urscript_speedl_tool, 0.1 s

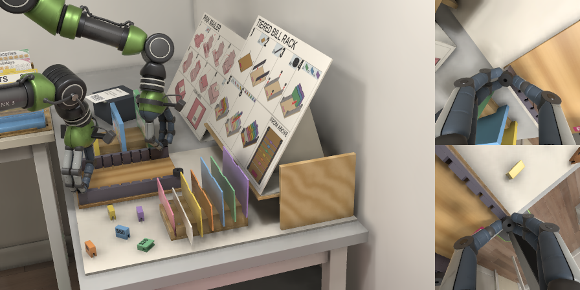R -334 628 1224, -7 97 -22, -27 -23 -94, 13, tips 0 -16 144, 12 14 146, -12 14 146. L -173 630 1445, 9 98 19, -41 22 -89, 13, tips 0 15 144, 12 -17 146, -12 -15 146. Base. Camera 691, -2 41 91, 100 5 0

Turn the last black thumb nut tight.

speedl(in_tool([-0.004, -0.001, 0.000, 0.01, -0.02, 0.07]), a=5) # right
rq_move(255) # right
set_thumb([0.000, 0.000, 0.000]) # right
set_index([0.000, 0.000, 0.000]) # right
set_middle([0.000, 0.000, 0.000]) # right
speedl(in_tool([0.006, -0.004, 0.000, 0.02, 0.00, 0.04]), a=5) # left
rq_move(254) # left
set_thumb([0.000, 0.000, 0.000]) # left
set_index([0.000, 0.000, 0.000]) # left
set_middle([0.000, 0.000, 0.000]) # left
set_base([0.000, 0.000, 0.00])
